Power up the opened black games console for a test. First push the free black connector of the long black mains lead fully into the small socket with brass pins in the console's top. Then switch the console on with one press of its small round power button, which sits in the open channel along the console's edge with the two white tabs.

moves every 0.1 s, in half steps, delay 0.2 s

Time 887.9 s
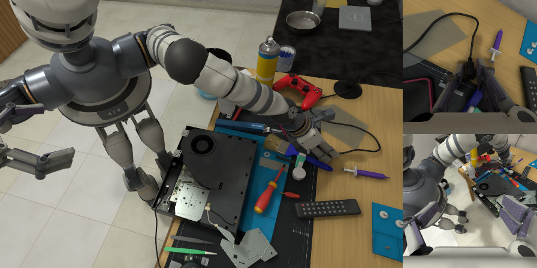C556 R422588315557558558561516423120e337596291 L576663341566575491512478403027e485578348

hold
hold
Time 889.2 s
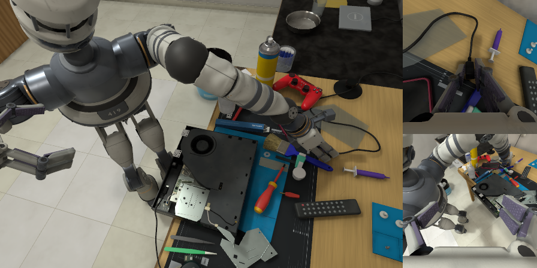C556 R422588316557558558561516423120e337596291 L576663341566575491512478403020e485578348

hold
R506502499503500501500 L501488502500502500500
R514504497505502502500 L502474499497506502500
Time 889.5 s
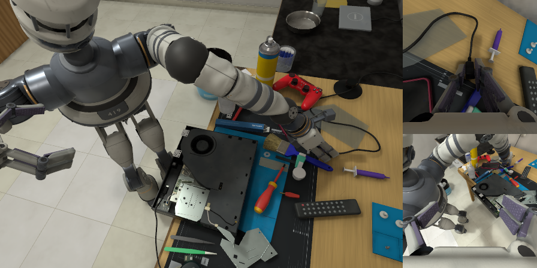C556 R422588315557558558561516423120e337596291 L576663341566575491512478403020e485578348

R521506497507504505500 L500460496488516507500
R523506496509504504500 L498454492480524509500
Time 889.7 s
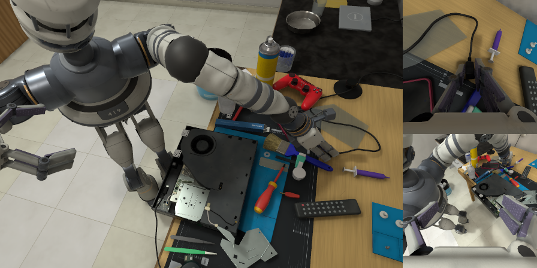C556 R423588315557558558561517423120e337596291 L576662341565575490511478403020e485578349

R527506494509504504500 L496450489474530510500
R528508493510504506500 L493448488473530509500
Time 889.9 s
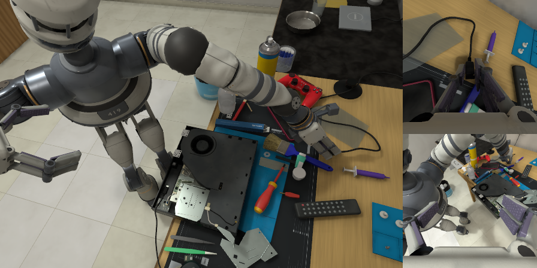C556 R426589315557557559560521423120e340596290 L575656340561576479503471404020e485573352

R528508493510504506500 L490450487471530509500
R528508493512504505500 L486452487472532511500
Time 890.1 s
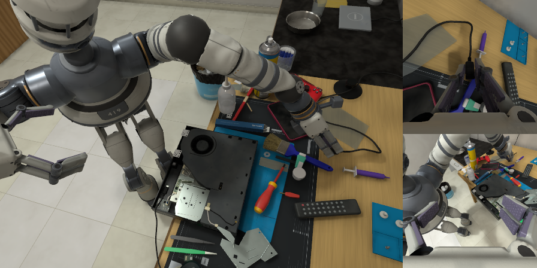C556 R428589314557556560559524423120e341596290 L575653339558576470497465406020e486571354

R530508492511504503500 L482454485472532511500e529472548
R532510491512504505500 L481454483472532511500e523488528
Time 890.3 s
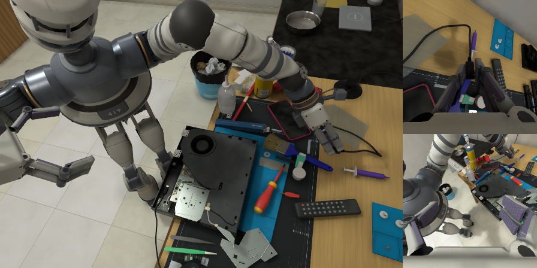C556 R431590313556554562557529423120e344596289 L573647338550574454487454412020e490564361

R532510491510506506500 L479456482472530511500e519502513
R532508491510506506500 L476456481470530512500e522502515
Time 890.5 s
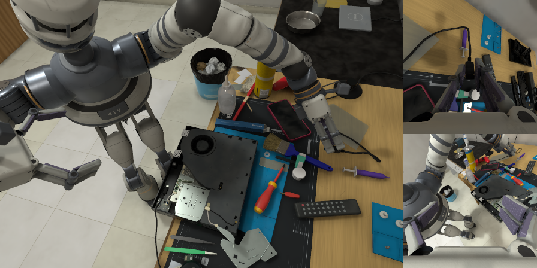C556 R434591313556553563556532424120e345597289 L572643337544571445482447417020e492563364

R534510490509504504500 L471460482470530512500e524506514
R536508491512504505500 L469458481470530512500e526504518
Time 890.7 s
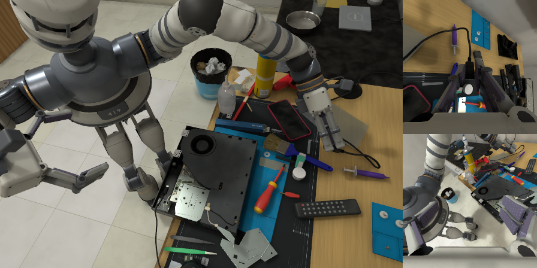C556 R438592312556552565553537424120e349597288 L569638334533566432475437426020e494563365

R536510491512504505500 L466462480470530512500e525510511
R536508491512506505500 L461462480470530512500e525508516
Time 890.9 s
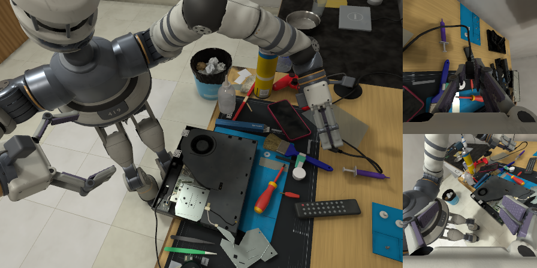C556 R440592311556551566553539425120e351597288 L567635333525562426472431433020e495563366

R538510490512506505500 L456464479468530513500e526506522
R540510489512506505460 L453464478468528513500e526500529
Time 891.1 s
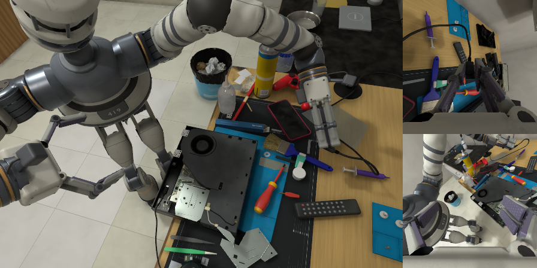C556 R445594310556548567550545426120e355598287 L562630331513553416468422446020e498564368

R540510489512504505460 L452466479468528513500e526500529
R540510489512504505460 L449466478467530511500e525500527
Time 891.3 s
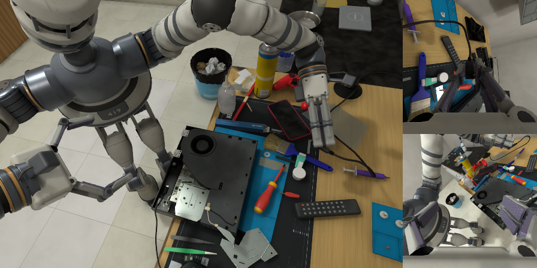C556 R449595309556546568548549427120e359599287 L558626329503545411467416457020e501564371

R542510490513506507460 L443468480467530511500e524502526
R543512492515506506460 L440470479468528513500e520504519
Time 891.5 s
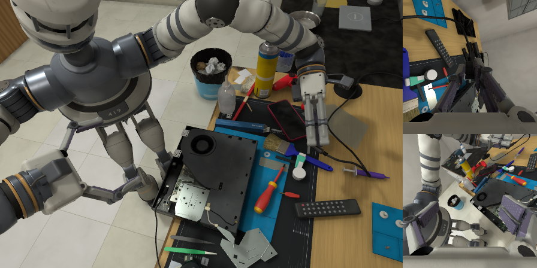C556 R452595308556545570547552429112e361599286 L554624327495537407467412466020e502564372

R543512492515506506460 L434474480468526513500e516508512
R545512491514506504460 L429474480467526511500
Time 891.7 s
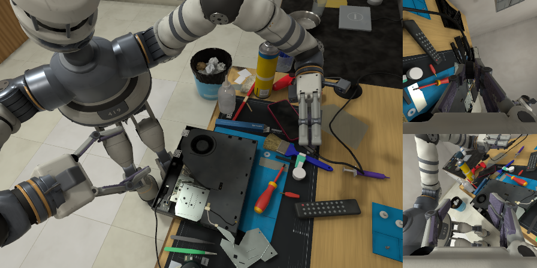C556 R457597307556542571544558431080e366599287 L547620325482524405468407482020e505564375

R548512491515506506460e544516505 L426476482467528511500
R548512496515506506476e551520506 L422476484467528511500
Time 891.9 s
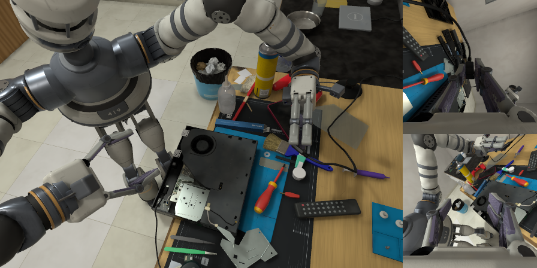C556 R462598306557540572542562433058e371600287 L540618323474513404471404495020e506564376

R551512497516506507500e552520510 L416480485465526511500
R552512498516506507500e550512511 L411482488465524511500e522508522
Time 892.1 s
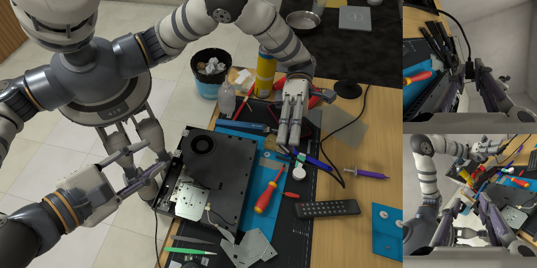C556 R465599305557538573540565435040e373601287 L534616322467505406474404504020e506564376

R551514501517506506500 L409486494465524511500e532508540
R553514505517506506500 L403486499465524508500e536514544
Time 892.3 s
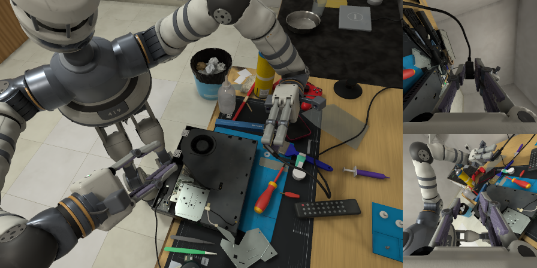C556 R471600305557534575537571439035e381604289 L524614320459489410480404521020e508566378

R556514510519506505500e552522519 L396488506464522504500e540522546
R554516513520506507500e550524520 L394492512465520504500e538530538
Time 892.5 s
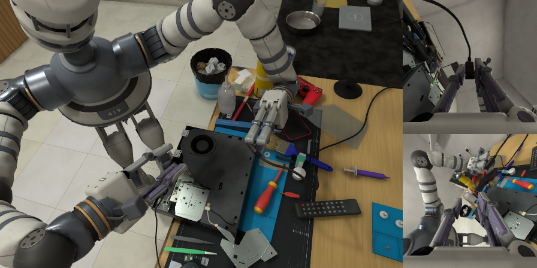C556 R477601305558531576534575443034e386604290 L514612320453477415485407534020e512567382

R543512515517504506500e538520515 L413494517471516502500e533530530
R529508511509504504500 L438496516479512500500e524524523
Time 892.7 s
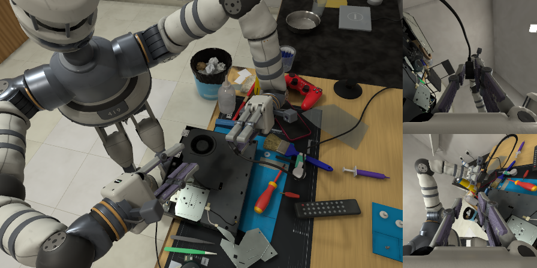C556 R482603306558527577531580448034e391607293 L504611321448466422489412546020e515569386

R515504506504504503500 L466498510e515516514
L486500503495504498500
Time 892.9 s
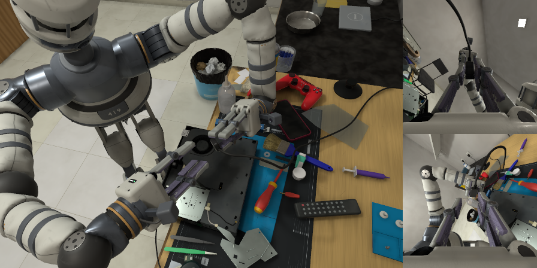C556 R485604307558525577530582451034e393607293 L499611322446461425491415552020e517571388

L498502501
hold
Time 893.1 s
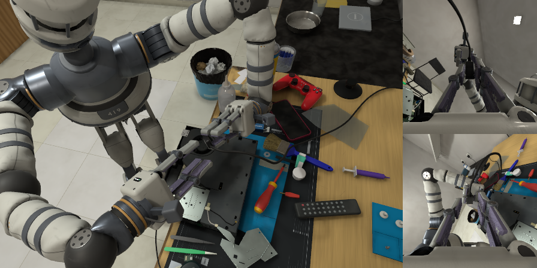C556 R486604308559525577529583452034e395608294 L496611323445458428492417554020e519572390

R500500500
hold
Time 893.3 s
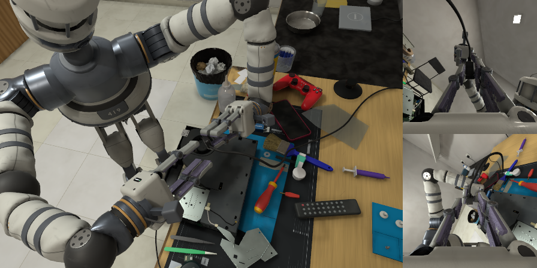C556 R486604308559525577528583451034e394608294 L496611323444458428492417555020e519573390

hold
hold
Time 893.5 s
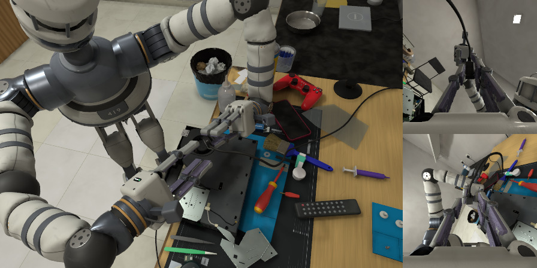C556 R486604308559525577529583451034e394608294 L496611323444458428492417555020e519573390

hold
hold
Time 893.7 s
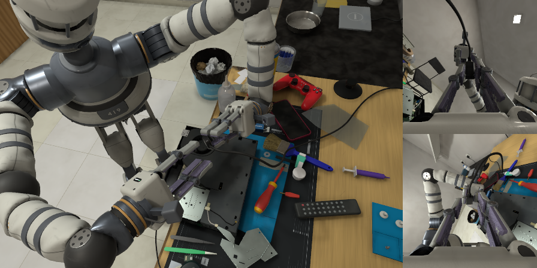C556 R486604308559525577529583451034e394608294 L496611323444458428492417555020e519573390

hold
hold
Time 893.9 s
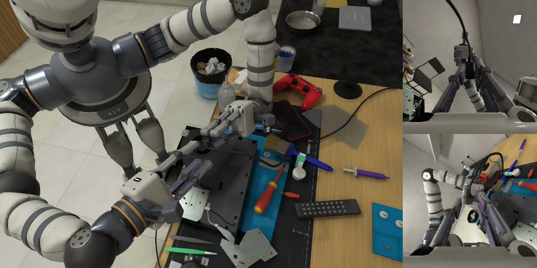C556 R486604308559525577529583451034e394608294 L496611323444458428492417555020e519573390

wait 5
R511504512504496495500
R523508524508494491500
R527510531508494493500
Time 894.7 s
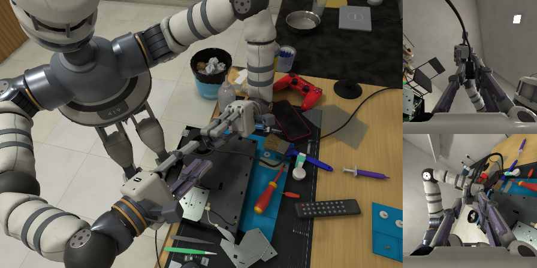C556 R486604308559525577529583451034e394608294 L496611323444458428492417555020e519573390

R522506527
R513504518
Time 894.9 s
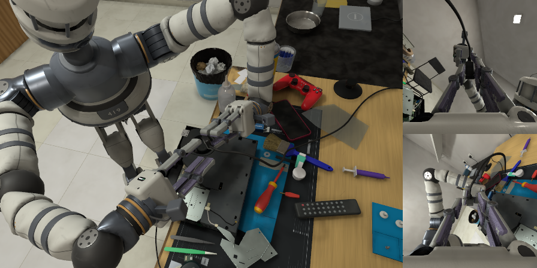C556 R489605311558520579533583455034e398610296 L496611323444458428492417555020e519573390

R509504511
hold
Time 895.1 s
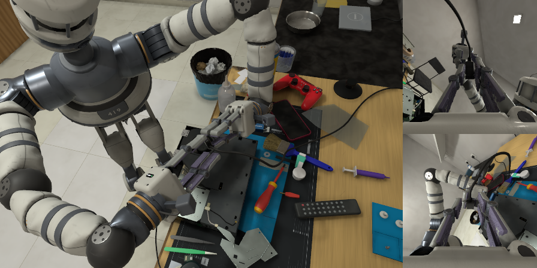C556 R491606313557519580534583456034e399610297 L496611323444458428492417555020e519573390

hold
R500500500
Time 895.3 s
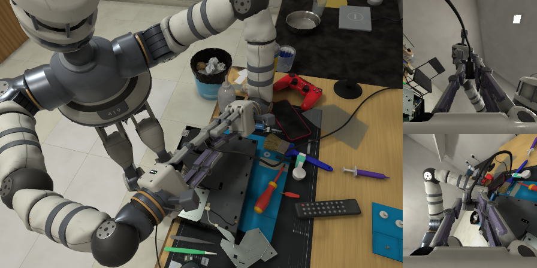C556 R491606314557519580534583456034e399611297 L496611323444458428492417555020e519573390

R500500500500500500466
hold
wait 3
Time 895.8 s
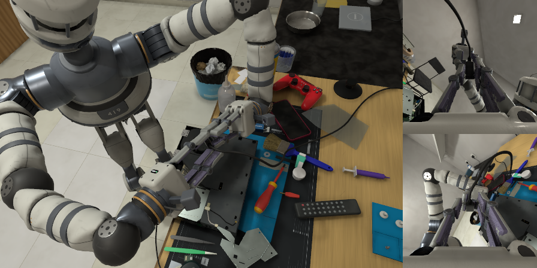C556 R492606314557519580533583456034e399611297 L496611323444458428492417555020e519573390

hold
hold
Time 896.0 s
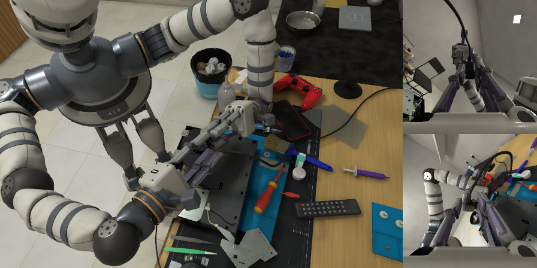C556 R492606314557519580533583456019e399611297 L496611323444458428492417555020e519573390

hold
hold
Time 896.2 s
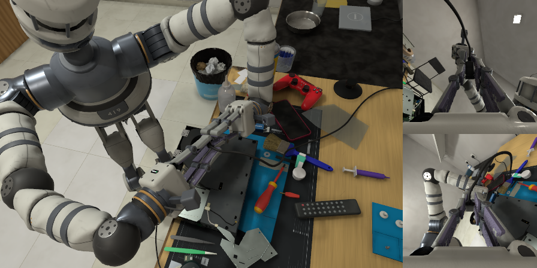C556 R492606314557519580533583456019e399611297 L496611323444458428492417555020e519573390

hold
L500500500500500500520
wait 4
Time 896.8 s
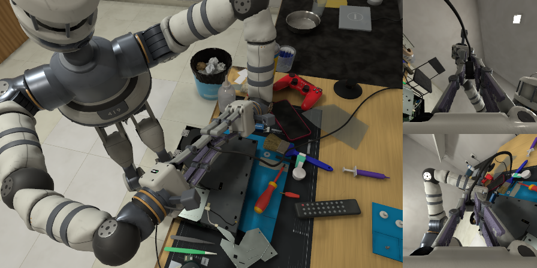C556 R492606314557519580533583456019e399611297 L496611323444458428492417555020e519573390

hold
hold
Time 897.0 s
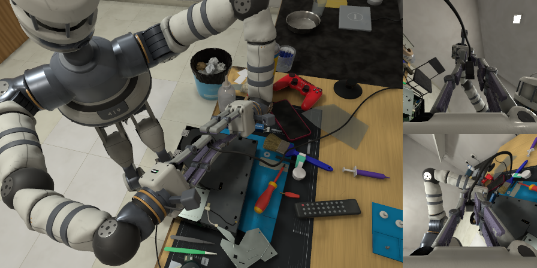C556 R492606314557519580533583456019e399611297 L496611323444458428492417555040e519573390

hold
L506504506
L514508517
R500500500497502499500 L528510530503502496500
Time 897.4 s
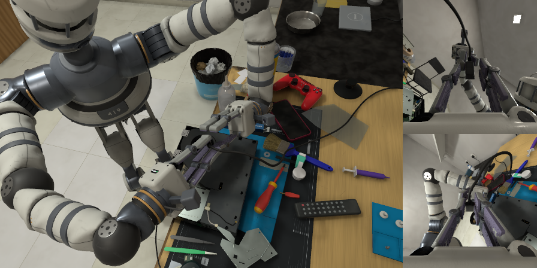C556 R492606314557519580533583456019e399611297 L496611323444458428492417555040e519573390

R500500500491506500500 L541508541504506491500
R499502498484512500500 L540504539506512485500
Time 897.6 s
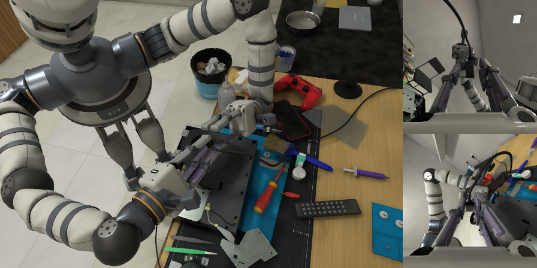C556 R492606314557519580533583456019e399611296 L498612325444458428492417555040e520573392

R500502496475518500500 L529500527509518479500
R501504493470522501500 L519498517512520473535
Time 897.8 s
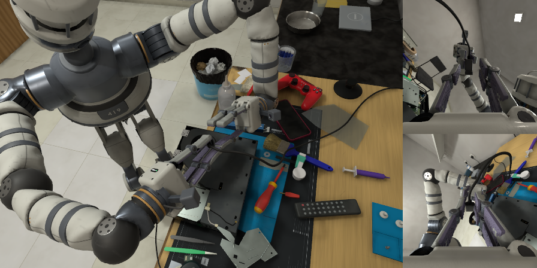C556 R492606314558521578533582453019e398610296 L501612329442461429490416554040e520573393

R501506493469524502500 L514496513511522471500
R502510495467524503500 L513496511511522471500e480480481
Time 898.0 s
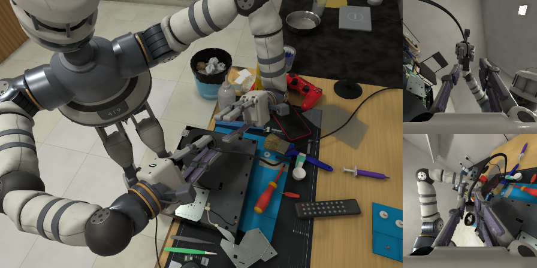C556 R492607314563527573530578445019e394609294 L504613332436467431487416552040e520572394

R504512495467524503500 L515496510511524471500
R504514495467524503500 L513494511513522470500
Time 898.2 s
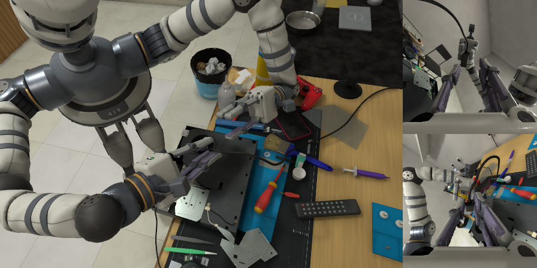C556 R492607313568535564524572435019e390607292 L506612333428477435483415550040e518569393

R503516496467524503500 L513492511513522470500
R503522498467524503500 L512494509511522471500
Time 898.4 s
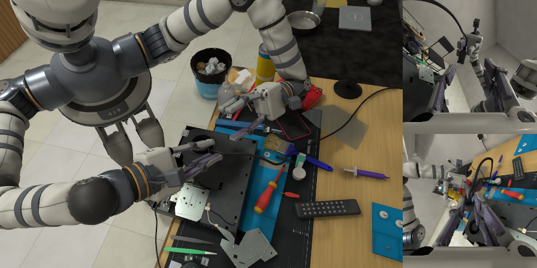C556 R493609313574544551516562423019e385601290 L508612334419489442477415548075e515567391

R503526498467522503500 L513496507511522471500
R504530500470522503500 L513496507512522473500
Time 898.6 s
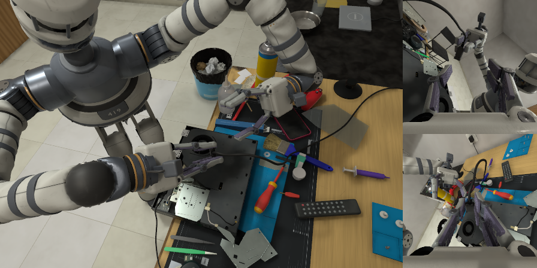C556 R493611313577550540509553416019e382597290 L509611336415501448471416546075e513565389

R504532500467524503500 L512494509512522473500
R504536500467524503500 L510494510511522471500
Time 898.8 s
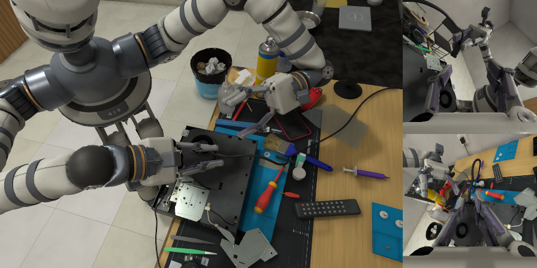C556 R493613313579553531504546411019e382594290 L510611336412508453468417545075e513565388

R504542503467524503500 L509496508511522471500
R502550503468524504500 L510498506513522470500
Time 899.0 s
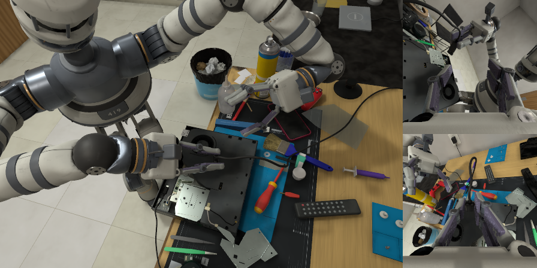C556 R494616313580557519496536407019e381588292 L511610337410519460463418545075e511564386

R503554505468524504500 L510498506512522473500e486496483
R505560504470522503500 L508498507511520475500e492496491
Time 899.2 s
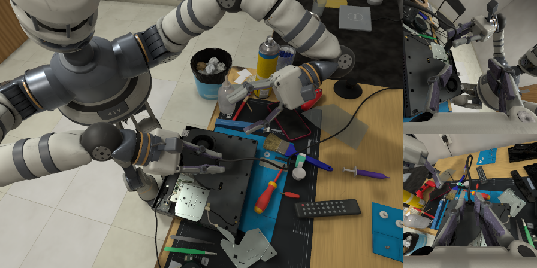C556 R494620313581559506488526404019e382581295 L512610338410530468458421545075e510564384

R505568504471522502500 L506500506509516479500e495496496
R504566503479516500500 L504502503506510485500e496498497
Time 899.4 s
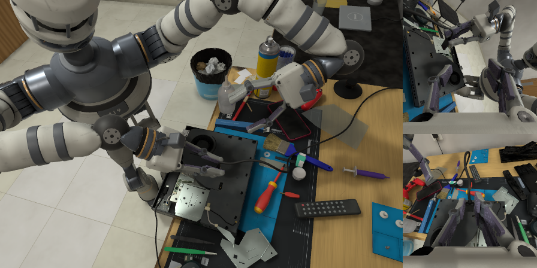C556 R495627313580560490479512403019e388576300 L514609339412542478453424545075e508563382

R504556503488510500500
R503534501
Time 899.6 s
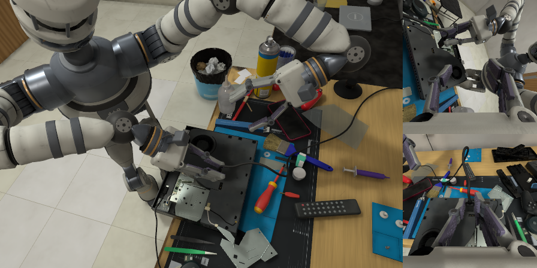C556 R495634314578559479472503404019e392579300 L514610339414549484450426545075e508563381

R500516500
hold
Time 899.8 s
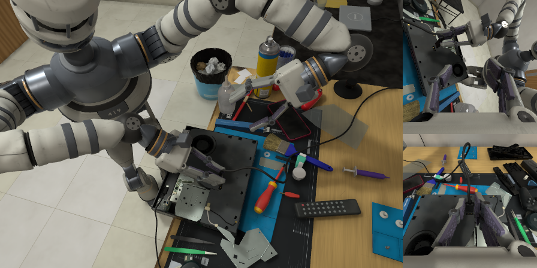C556 R496639314578558476470500405019e394582300 L514610339415550485449427545075e507563381

hold
L500500500
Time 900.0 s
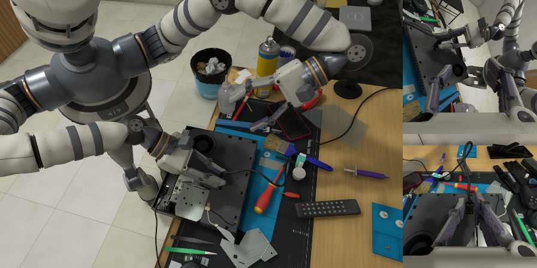C556 R495640314578558475470500405019e394582300 L514610339415550485449427545075e507563382

R500500500
hold
R500506500497498499500
R500510500497496499500
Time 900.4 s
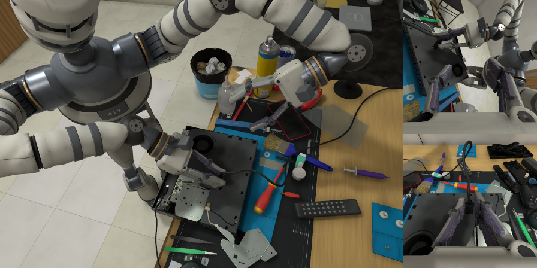C556 R495640314578558475470500405019e394582300 L514610339415550485449427545075e508563382

R498512501
R497512499
